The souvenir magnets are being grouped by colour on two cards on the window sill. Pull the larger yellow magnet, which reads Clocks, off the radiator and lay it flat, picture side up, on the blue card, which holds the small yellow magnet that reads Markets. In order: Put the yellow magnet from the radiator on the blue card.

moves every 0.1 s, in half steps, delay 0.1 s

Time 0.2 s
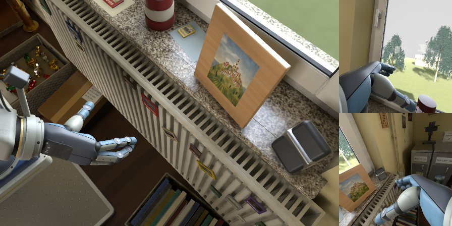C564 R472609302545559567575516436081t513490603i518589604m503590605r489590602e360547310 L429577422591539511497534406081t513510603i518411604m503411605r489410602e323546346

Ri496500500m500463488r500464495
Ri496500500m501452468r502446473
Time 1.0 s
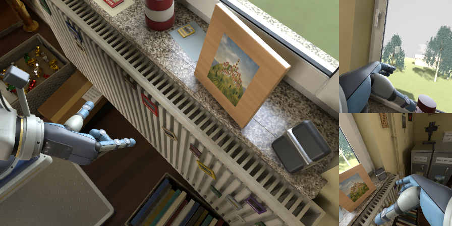C564 R472609302545559567575515436060t513489603i513589604m505536565r491534557e359547310 L429577422591539511497534406081t513510603i518411604m503411605r489410602e323546346

R521538495510502508500t500510498i500491499
R536564494517504513500i500492496
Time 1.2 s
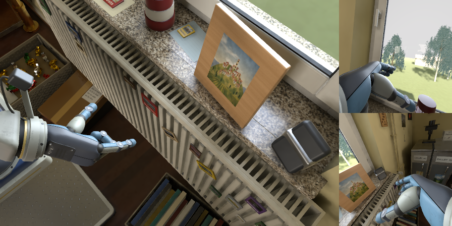C564 R473612302545558568574518435053t513494604i513583605m505537563r491534556e361547310 L429577422591539511497534406081t513510603i518411604m503411605r489410602e323546346

R545582493520506516500t500505498i500497499
R549594495522506517500t500510502i500490500m500500498r500500499
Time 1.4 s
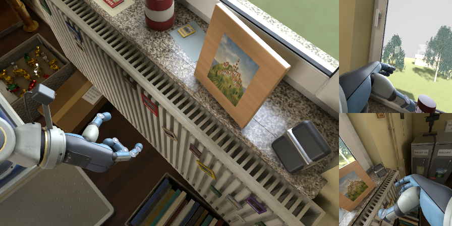C564 R476617301543557570573524436046t513499603i513579603m505537563r491534556e370545308 L429577422591539511497534406081t513510603i518411604m503411605r489410602e323546346

R546600496524508515500t500500499i500500499m500500499r501500500
R543602494525510513500t500505500i500496500r500500499
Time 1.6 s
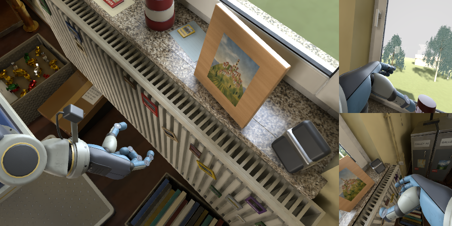C564 R483630301541552575569536437039t513504603i513574603m505537562r491534555e384545306 L429577422591539511497534406081t513510603i518411604m503411605r489410602e323546346

R540600496524510511500t501511498i501490499m500500498r500500498
R537602499522510510500t500498498i500503499m500500501r499500500
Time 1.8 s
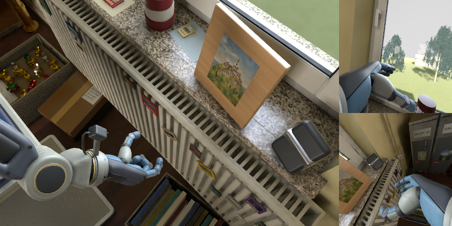C564 R488641301541547578564545438038t513504602i513574602m505537562r492534555e400547305 L429577422591539511497534406081t513510603i518411604m503411605r489410602e323546346

R536602501522510508500t498494498r500500501
R533602502522512508500
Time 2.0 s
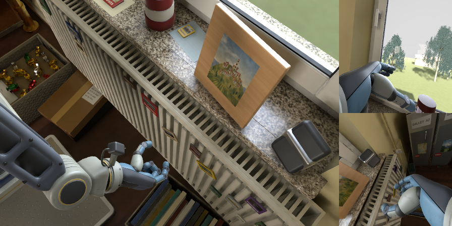C564 R492652301543542580560553440034t513508602i513571602m505537561r491534554e415551304 L429577422591539511497534406081t513510603i518411604m503411605r489410602e323546346

R532604501521514506500t499496499e613572478
R531604503521514506500t501499499
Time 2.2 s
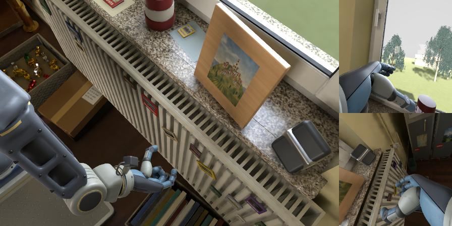C564 R496663301545537581556559442043t511502601i513577601m505537562r491534555e428558302 L429577422591539511497534406081t513510603i518411604m503411605r489410602e323546346

R531604503521514506500
R528604504520514503500
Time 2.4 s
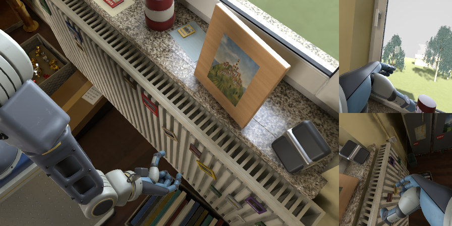C564 R500675302549531582552565444043t512501600i513577601m505537562r492534556e440567299 L429577422591539511497534406081t513510603i518411604m503411605r489410602e323546346

R526604505520516503500
R526604505520516503500
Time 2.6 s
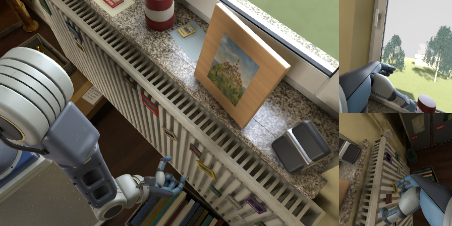C564 R503686302552526581548570447043t513501600i513577601m505537562r492534556e450578298 L429577422591539511497534406081t513510603i518411604m503411605r489410602e323546346

R526606505521516501500
R525606507519516501500
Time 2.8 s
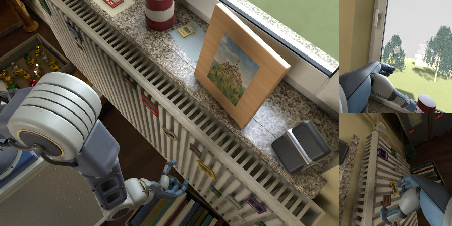C564 R506698303557520580544574450043t513501600i513577601m505537562r492534556e457589296 L429577422591539511497534406081t513510603i518411604m503411605r489410602e323546346

R525604507519514501500e541612477
R525604507519514501500e531612475
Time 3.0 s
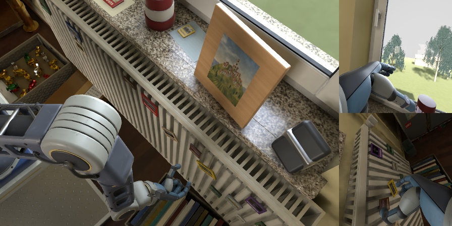C564 R510709304561514578541578453043t513501600i513577601m505537562r492534556e463601294 L429577422591539511497534406081t513510603i518411604m503411605r489410602e323546346

R523604506519516501500
R520596510517514500500
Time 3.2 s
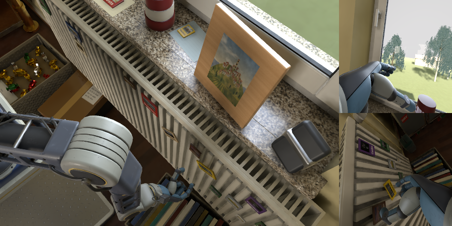C564 R513721304565509575539582457043t513501600i513577601m505537562r492534556e467614291 L429577422591539511497534406081t513510603i518411604m503411605r489410602e323546346

R519584507515512501500
R515566506513510500500
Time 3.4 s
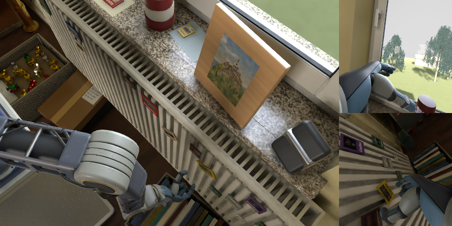C564 R515731305569504572537584460043t513501600i513577601m505537562r492534556e469626290 L429577422591539511497534406081t513510603i518411604m503411605r489410602e323546346

R511548504509508499500
R507530503504506500500
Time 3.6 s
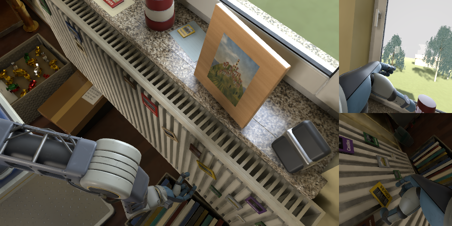C564 R517738306572501570535586463043t513501600i513577601m505537562r492534556e469634289 L429577422591539511497534406081t513510603i518411604m503411605r489410602e323546346

R502514501
R500504500
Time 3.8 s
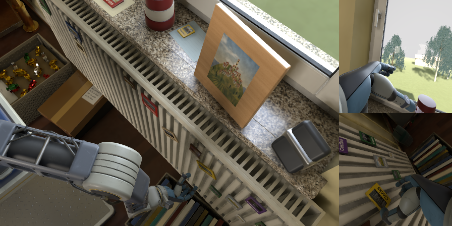C564 R518741306573500569534586463043t513501600i513577601m505537562r492534556e469639289 L429577422591539511497534406081t513510603i518411604m503411605r489410602e323546346

hold
hold
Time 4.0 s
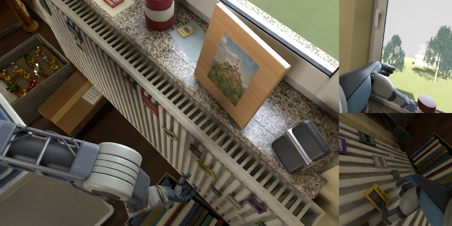C564 R518741306573500568534586463043t513501600i513577601m505537562r492534556e469639289 L429577422591539511497534406081t513510603i518411604m503411605r489410602e323546346

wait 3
R496496499
hold
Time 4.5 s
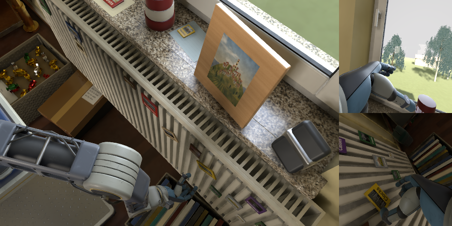C564 R518741306573500568534586463043t513501600i513577601m505537562r492534556e469639289 L429577422591539511497534406081t513510603i518411604m503411605r489410602e323546346

hold
R501496503502500501500
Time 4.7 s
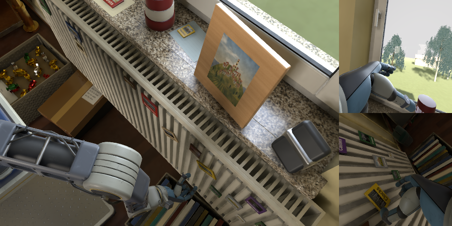C564 R518741306573500569534586463043t513501600i513577601m505537562r492534556e469639289 L429577422591539511497534406081t513510603i518411604m503411605r489410602e323546346

R516498514
R533498527504500501500
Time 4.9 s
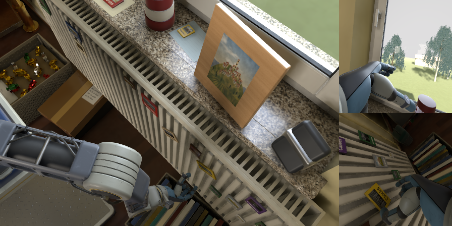C564 R518741306573500569534587464043t513501600i513577601m505537562r492534556e469639289 L429577422591539511497534406081t513510603i518411604m503411605r489410602e323546346

R541500534503500503500
R541500534
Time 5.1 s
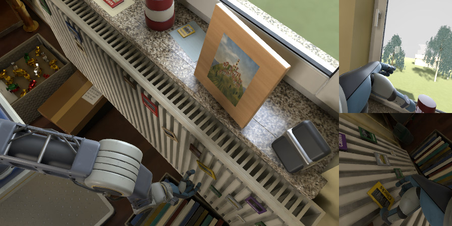C564 R523741310573500569533587465043t513501600i513577601m505537562r492534556e469639291 L429577422591539511497534406081t513510603i518411604m503411605r489410602e323546346

R532500529502500501500
R520498520502500501500
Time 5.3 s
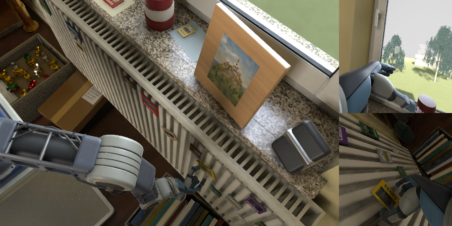C564 R527741314573500569533588465043t513501600i513577601m505537562r492534556e470640293 L429577422591539511497534406081t513510603i518411604m503411605r489410602e323546346

R510498508
R503498503
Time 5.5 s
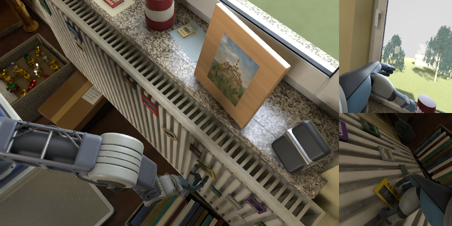C564 R529741315573500569533588466043t513501600i513577601m505537562r492534556e470640295 L429577422591539511497534406081t513510603i518411604m503411605r489410602e323546346

hold
R500498500
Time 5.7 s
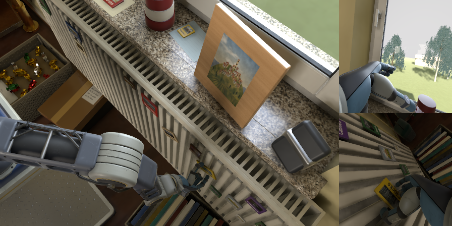C564 R529741316573500569533588466043t513501600i513577601m505537562r492534556e470640295 L429577422591539511497534406081t513510603i518411604m503411605r489410602e323546346

hold
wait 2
R501498503t500504495i500495494
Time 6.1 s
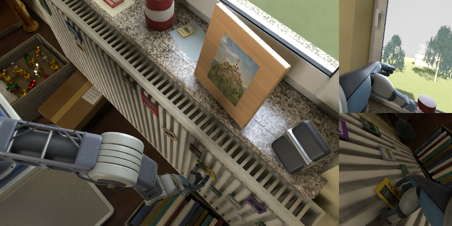C564 R529741316573500569532588466043t513501600i513577601m505537562r492534556e470640295 L429577422591539511497534406081t513510603i518411604m503411605r489410602e323546346

R503498503t500505494
R505498504t500505494i500496494
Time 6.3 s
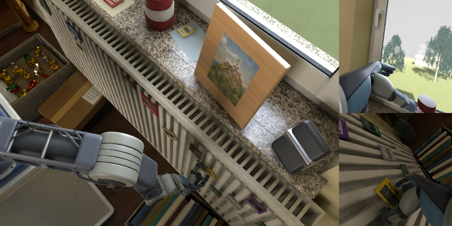C564 R530741316573500569532588466039t513504598i513574598m505537562r492534556e470640295 L429577422591539511497534406081t513510603i518411604m503411605r489410602e323546346

R506498507t500503499i500499500
R506498507t501509500i501490499m500500498r500500498
